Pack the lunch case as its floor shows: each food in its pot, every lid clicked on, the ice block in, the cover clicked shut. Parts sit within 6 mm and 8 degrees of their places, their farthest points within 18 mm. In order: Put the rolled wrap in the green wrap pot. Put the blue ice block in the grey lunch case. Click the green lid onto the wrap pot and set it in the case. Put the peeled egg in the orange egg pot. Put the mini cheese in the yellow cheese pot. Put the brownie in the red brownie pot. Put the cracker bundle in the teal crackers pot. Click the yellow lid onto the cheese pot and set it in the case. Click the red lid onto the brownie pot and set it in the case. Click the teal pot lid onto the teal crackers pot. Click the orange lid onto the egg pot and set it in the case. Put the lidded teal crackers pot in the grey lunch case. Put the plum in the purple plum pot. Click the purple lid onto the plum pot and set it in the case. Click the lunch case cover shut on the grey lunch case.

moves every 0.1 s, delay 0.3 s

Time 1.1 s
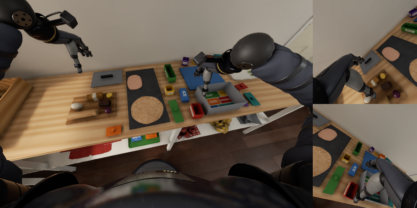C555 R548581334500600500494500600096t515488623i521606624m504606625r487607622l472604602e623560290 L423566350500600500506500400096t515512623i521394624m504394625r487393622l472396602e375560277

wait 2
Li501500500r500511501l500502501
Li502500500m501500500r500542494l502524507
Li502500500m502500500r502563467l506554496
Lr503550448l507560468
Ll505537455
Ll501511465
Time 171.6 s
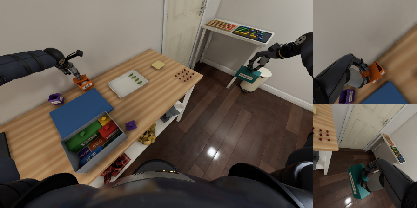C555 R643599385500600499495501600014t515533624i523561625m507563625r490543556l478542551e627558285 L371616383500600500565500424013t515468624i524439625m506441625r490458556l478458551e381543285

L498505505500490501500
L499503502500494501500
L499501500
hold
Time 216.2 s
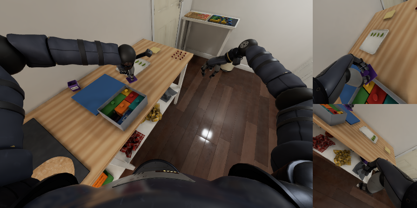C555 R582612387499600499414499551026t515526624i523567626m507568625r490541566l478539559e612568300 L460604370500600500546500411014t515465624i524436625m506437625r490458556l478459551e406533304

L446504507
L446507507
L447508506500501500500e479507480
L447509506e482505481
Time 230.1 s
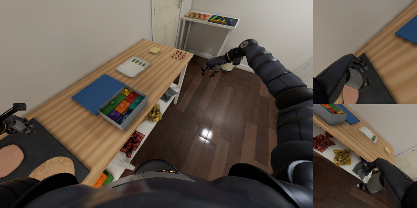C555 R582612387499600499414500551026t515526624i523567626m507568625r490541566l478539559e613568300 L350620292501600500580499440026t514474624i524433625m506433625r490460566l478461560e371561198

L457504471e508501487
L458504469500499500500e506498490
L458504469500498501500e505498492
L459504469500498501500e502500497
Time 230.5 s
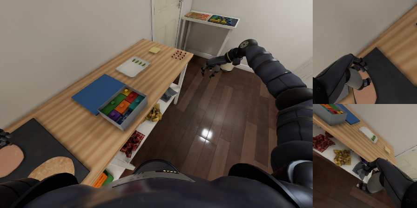C555 R582612387499600499414500551026t515526624i523567626m507568625r490541566l478539559e613568300 L331621279501600500581499442026t514474624i524433625m506433625r490460566l478461560e376562190

L459504469e501502499
L459504469500499500500
L459504468500498500500
L459505468500498501500
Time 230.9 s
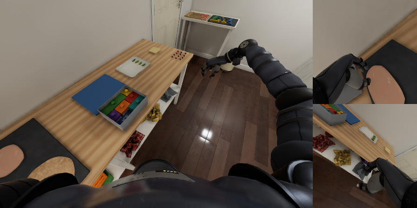C555 R582612387499600499414499551026t515526624i523567626m507568625r490541566l478539559e613568300 L312623265500600500583500444026t514474624i524433625m506433625r490460566l478461560e378561187

L460505468500498501500
L460505467
L460506466500498501500
L462507467e490516525
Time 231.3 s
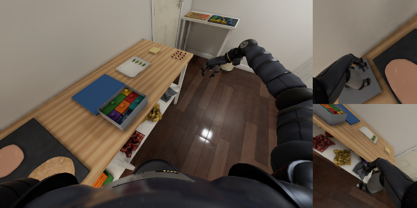C555 R582613387499600499414499551026t515526624i523567626m507568625r490541566l478539559e613568300 L294625251501600500584500446026t514474624i524433625m506433625r490460566l478461560e377562189

L472508473499499501500e491514524
L482509481499499500500e494509521
L491506489e497504513
L498503495500499501500
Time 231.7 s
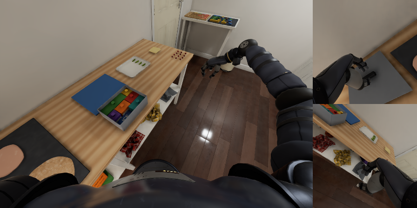C555 R582612387499600499414500551026t515526624i523567626m507568625r490541566l478539559e613568300 L278628236500600501585500448026t514474624i524433625m506433625r490460566l478461560e373567198

hold
hold
hold
hold
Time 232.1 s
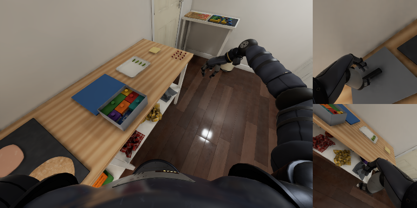C555 R582612387499600499414500551026t515526624i523567626m507568625r490541566l478539559e613568300 L274630232500600501586500449026t514474624i524433625m506433625r490460566l478461560e371570203

L500507500
L500514500
L500516500
L500514500
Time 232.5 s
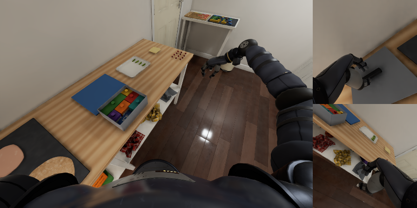C555 R582612387499600499414500551026t515526624i523567626m507568625r490541566l478539559e613568300 L274630232500600500586501449026t514474624i524433625m506433625r490460566l478461560e371570203

L500511500
L500507500499500500500
L500503500
Lt501500500
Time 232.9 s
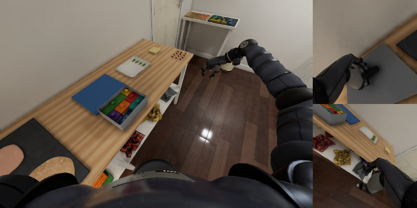C555 R582612387499600499414500551026t515526624i523567626m507568625r490541566l478539559e613568300 L274637232500600500586500449026t514474624i524433625m506433625r490460566l478461560e371573206

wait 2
Lt501495500i500505500m500505500
L500503499
Li500506500m500505500
L499504500t501494500i500505500m500505500
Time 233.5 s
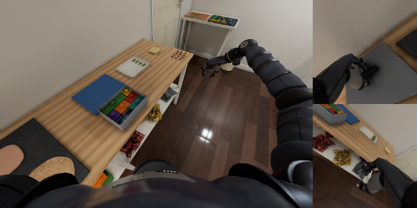C555 R582612387499600499414499551026t515526624i523567626m507568625r490541566l478539559e612568300 L274638232500600500586500449026t514474624i524433625m506433625r490460566l478461560e370574207

Li500501500m500501500
Lt501493499
Lt501491499
Lt501491499
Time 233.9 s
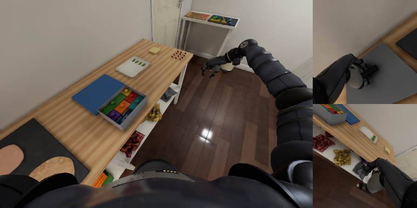C555 R582613387499600499414499551026t515526624i523567626m507568625r490541566l478539559e612568300 L274638232500600500586500449019t514473625i524438626m506438626r490460566l478461560e370574207

Lt501491499
Lt500491499
Lt500490499
hold
Lt501489498
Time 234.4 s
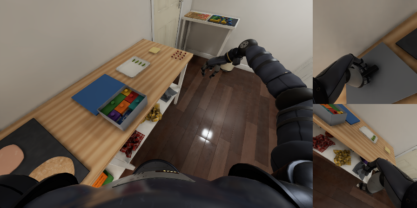C555 R582613387498600499414499551026t515526624i523567626m507568625r490541566l478539559e612568300 L274638232500600499586500449018t515470626i524437626m506437626r490460566l478461560e370573208

Lt501493498i499503499m500503499
Lt501489497i499505499m500505498r500500499l501500499
Lt502486495i499507498m500507497r500500497l501500497
Lt502484495i499507498
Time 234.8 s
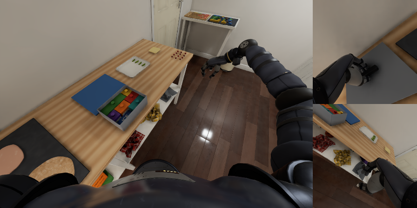C555 R582613387498600499414499551026t515526624i523567626m507568625r490541566l478539559e612568300 L274638232500600499586500449013t514466626i524437626m506437626r490460566l478461560e370573208

Lr500500497l501500497
Lr500500497l501500498
Ll500500498
L499502500r500500497l500500498
L499498500
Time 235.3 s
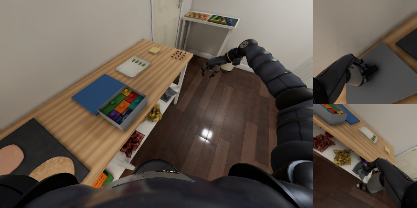C555 R582613387499600499414499551026t515526624i523567626m507568625r490541566l478539559e612568300 L274638232500600499586500449012t514465625i524439626m507438625r490460563l479461557e370573208

L499489500r500499497l500499498
L502478502
L513471510
L524468517r500499498l500499498
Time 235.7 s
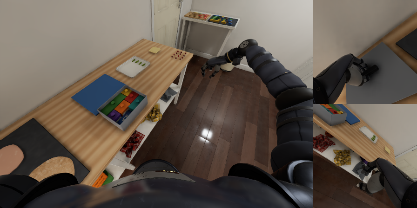C555 R582612387499600499414500551026t515526624i523567626m507568625r490541566l478539559e613568300 L274638232500600499586500449011t514465625i524439626m507438625r490460560l479460554e370573207

L534473522
L540482526
L543489529r499499499
L544493531
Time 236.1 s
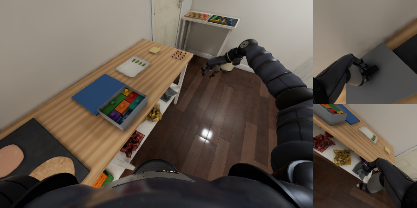C555 R582612387499600499414500551026t515526624i523567626m507568625r490541566l478539559e613568300 L279626236500600499586500449011t514465625i524439626m507438625r490459557l478459552e373567196

L545495531
L545495530e506496491
L544496529500501499500e504502495
L544496530
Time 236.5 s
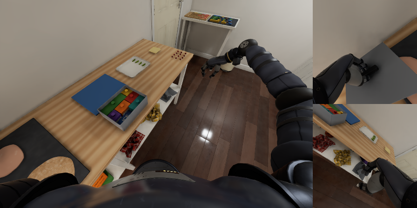C555 R582612387499600499414500551026t515526624i523567626m507568625r490541566l478539559e613568300 L298621249499600499586500449011t514465625i524439626m507438625r490458556l478459551e379561185

L544496530
L544495530
L544495530e495502507
L544495529e493503510
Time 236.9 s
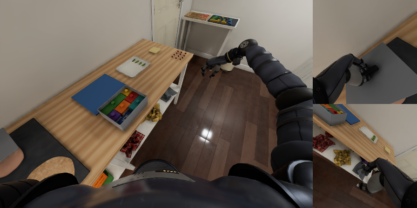C555 R582612387499600499414500551026t515526624i523567626m507568625r490541566l478539559e613568300 L317619262499600499586500448011t514465625i524439626m507438625r490458556l478459551e381560182

L544495529e490501515
L544496529e488502518
L545496530
L545496529
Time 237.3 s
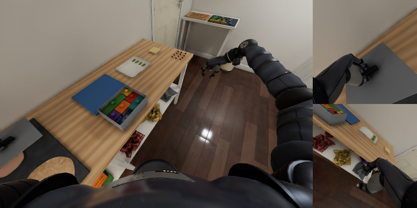C555 R582612387499600499414500551026t515526624i523567626m507568625r490541566l478539559e613568300 L337617276499600500586500448011t514465625i524439626m507438625r490458556l478459551e379560185

L545496528
L545496527
L545496527
L545496527
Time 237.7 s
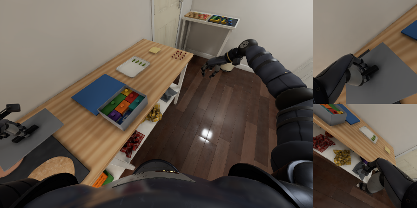C555 R582612387499600499414500551026t515526624i523567626m507568625r490541566l478539559e613568300 L356615289500600499586500448011t514465625i524439626m507438625r490458556l478459551e373559195

L546495526500501500500
L547495526
L547496525
L547496524
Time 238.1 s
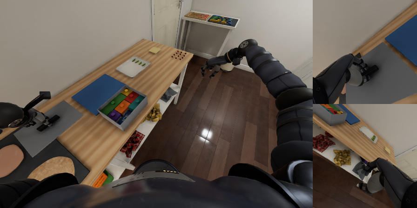C555 R582612387499600499414500551026t515526624i523567626m507568625r490541566l478539559e613568300 L376613301500600499586500448011t514465625i524439626m507438625r490458556l478459551e365555215

Re500500500 L547495523500500499500e509485565
L548495523e515483565
L548495523e521485564
L548496522e526490560
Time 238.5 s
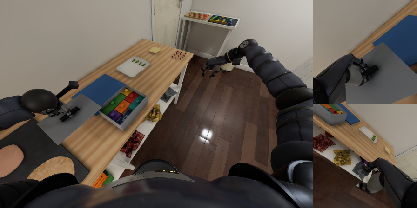C555 R582612387499600499414500551026t515526624i523567626m507568625r490541566l478539559e613568300 L397612313499600499585500448011t514465625i524439626m507438625r490458556l478459551e363551242

L548495522e531492556
L549495522t501486496r500499500e536493553
L549496521500501500500e538495548
L548499520e538497542
